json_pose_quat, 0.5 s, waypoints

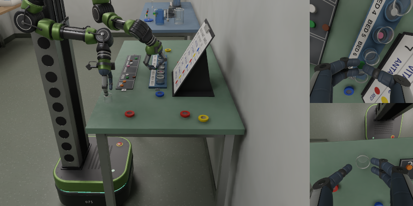R 215 -302 67, 0 0 -100, -4 100 0, 43, tips 0 -31 145, 12 30 147, -12 30 146. L 430 -67 74, 5 3 -100, 94 35 6, 5, tips 0 11 129, 12 -11 130, -12 -11 130. Base. Camera 500 -1462 655, -5 87 -49, 100 4 -2
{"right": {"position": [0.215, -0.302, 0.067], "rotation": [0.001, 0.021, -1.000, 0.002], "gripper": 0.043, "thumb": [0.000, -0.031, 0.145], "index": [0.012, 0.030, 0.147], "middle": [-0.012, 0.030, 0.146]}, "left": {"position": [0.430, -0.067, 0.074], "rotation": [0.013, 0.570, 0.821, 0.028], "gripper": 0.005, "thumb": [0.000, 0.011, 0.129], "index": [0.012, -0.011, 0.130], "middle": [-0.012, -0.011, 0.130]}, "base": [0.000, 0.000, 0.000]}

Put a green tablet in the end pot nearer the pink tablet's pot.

{"right": {"rotation": [0.000, 0.021, -1.000, 0.002], "index": [0.012, 0.029, 0.147], "middle": [-0.012, 0.029, 0.146]}, "left": {"position": [0.455, -0.119, 0.063], "rotation": [0.018, 0.631, 0.775, 0.024], "gripper": 0.000, "thumb": [0.000, 0.007, 0.127], "index": [0.012, -0.008, 0.129], "middle": [-0.012, -0.008, 0.129]}}
